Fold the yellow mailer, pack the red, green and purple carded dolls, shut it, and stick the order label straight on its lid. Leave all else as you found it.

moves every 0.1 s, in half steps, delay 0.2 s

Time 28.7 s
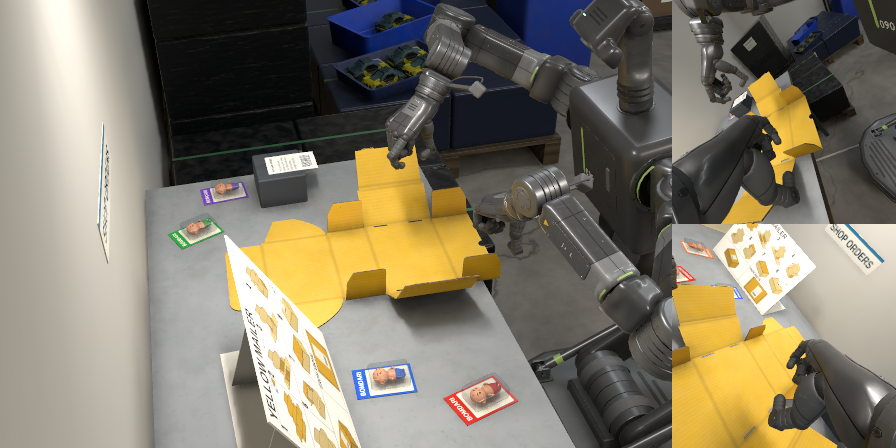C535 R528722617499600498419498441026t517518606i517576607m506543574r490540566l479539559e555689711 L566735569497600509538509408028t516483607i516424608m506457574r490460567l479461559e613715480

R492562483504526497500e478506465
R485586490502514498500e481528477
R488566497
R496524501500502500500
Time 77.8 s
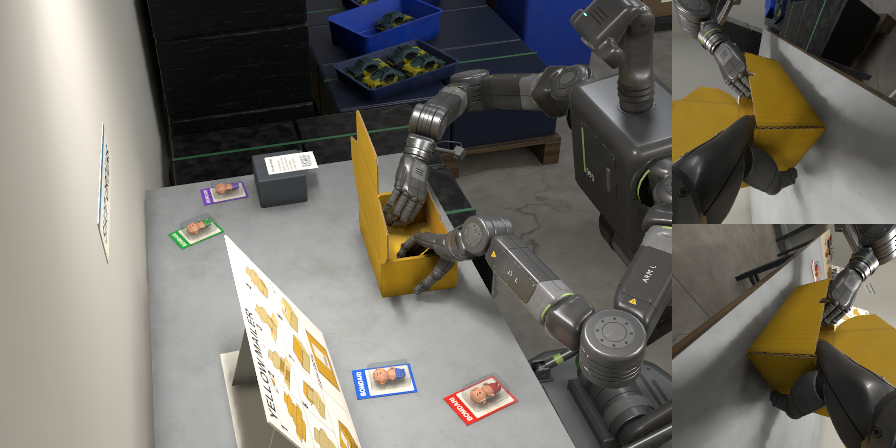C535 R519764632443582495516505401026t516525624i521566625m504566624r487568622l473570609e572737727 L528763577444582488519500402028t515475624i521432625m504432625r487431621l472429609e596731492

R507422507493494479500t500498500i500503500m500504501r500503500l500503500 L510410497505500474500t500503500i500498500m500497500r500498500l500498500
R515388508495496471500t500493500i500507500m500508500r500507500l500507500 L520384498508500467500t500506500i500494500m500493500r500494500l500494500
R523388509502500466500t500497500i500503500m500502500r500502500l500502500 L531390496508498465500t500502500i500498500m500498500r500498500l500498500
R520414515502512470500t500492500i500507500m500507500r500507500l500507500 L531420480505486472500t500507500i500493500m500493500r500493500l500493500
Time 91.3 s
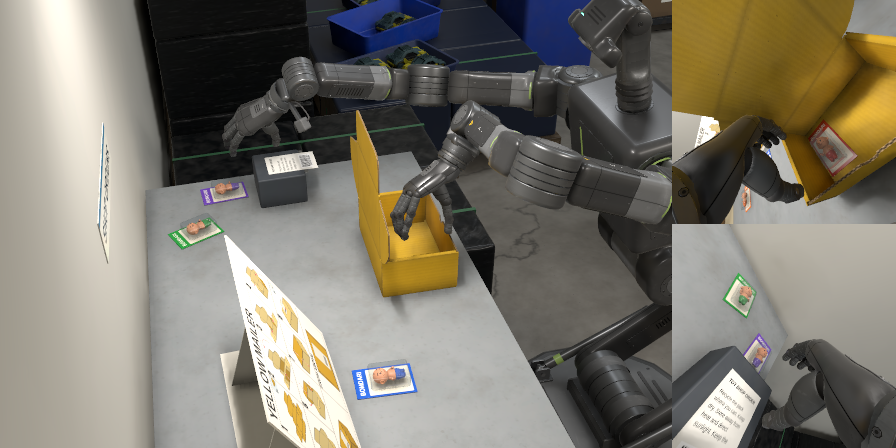C535 R441740675488590541404500472085t515496624i521597625m504597625r487597622l473596606e542713688 L533738583503593463600500510071t515496625i521411625m504411625r488410622l473409609e575674527

L549478409526528503500t499498500i500506500m500507501r500507500l500508500
L547478409524528501500i500511500m500510500r500511500l500511500e636556376
L548478407526528501500t500490500i500512500r500506500l500505500e652564394
L548476407526528501500t500491500i500505500m500506500r500505500l500504500
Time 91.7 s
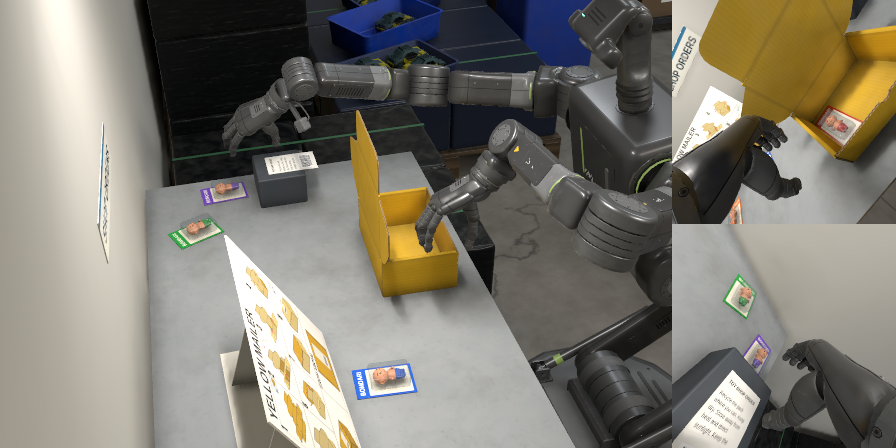C535 R441740674488590541404500472085t515496624i521597625m504597625r487597622l473596606e542713688 L543733565495598481599503488055t515488625i521417626m504418626r488417622l473416609e596681496

L543478415524528503500t500497500i500505500m500505500r500505500l500504500
L527486445516518502500t500497500i500503500m500505500r500505500
L511494479t501492498i500506499m500503499r500505500l500505500
Lt502478494i500512497m500505498
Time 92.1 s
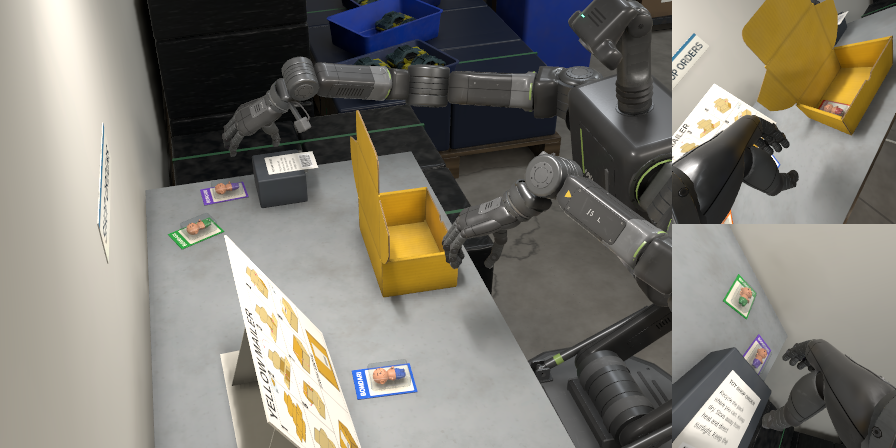C535 R442740674488590541404500472085t515496624i521597625m504597625r487597622l473596606e542713688 L552729547492600500595508469036t515478625i521428626m504426626r488425622l473423609e627695478

L500498504498500500500t500499500i500501500m500501500
Li500497501
Lm500499501 B504500500
B515500499
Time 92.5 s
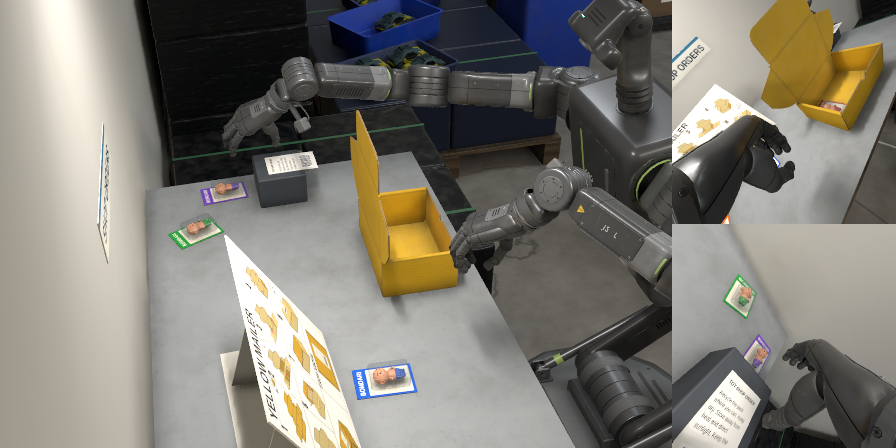C535 R441740674488590541404500472085t515496624i521597625m504597625r487597622l473596606e542713688 L553728545492600503594509467015t516465622i521437624m504432624r488430622l473428609e631698477

Li500499500 B528500499
R492506499500500500500 B538499499
B540499499
B534499498
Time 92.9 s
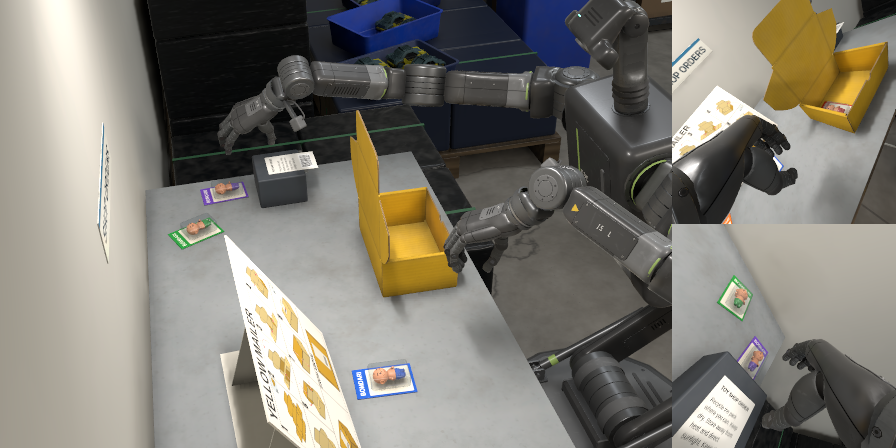C535 R437739674487590541404499472085t515496624i521597625m504597625r487597622l473596606e536713687 L548727544491600503594510467029t515475624i521431625m504430625r488430622l473428609e625698476

B521500499
hold
hold
hold
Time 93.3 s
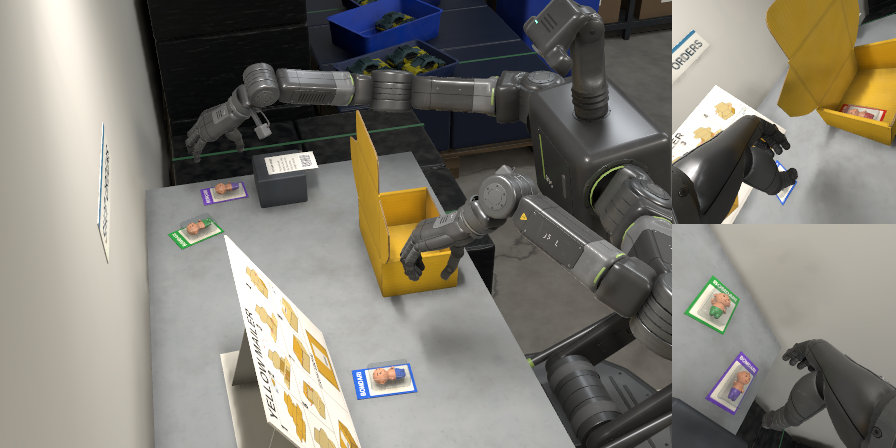C535 R420741671488590542404500473085t515496624i521597625m504597625r487597622l473596606e522713686 L531729542492600503594508466030t515475624i521431625m504430625r488430622l473428609e610698473

hold
hold
hold
R504496500
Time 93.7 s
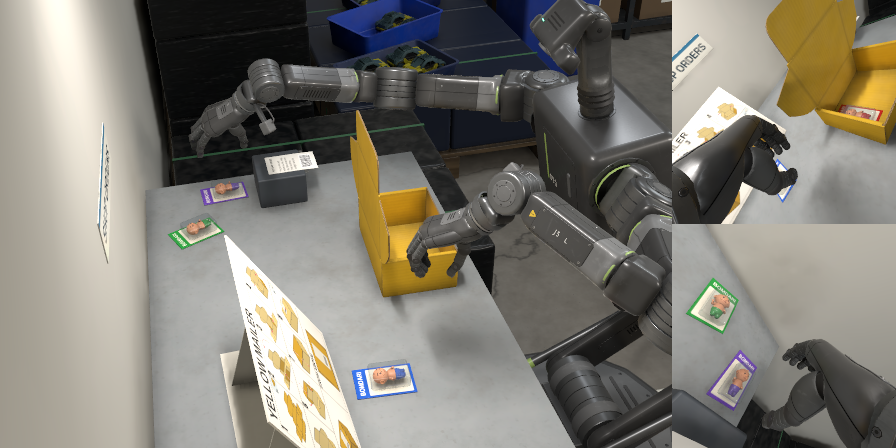C535 R423739672487590541404499472085t515496624i521597625m504597625r487597622l473596606e523713685 L534728542491600503594509466030t515475624i521431625m504430625r488430622l473428609e611698473

hold
hold
L502498500
R502504500t500501500r500499500l500501500
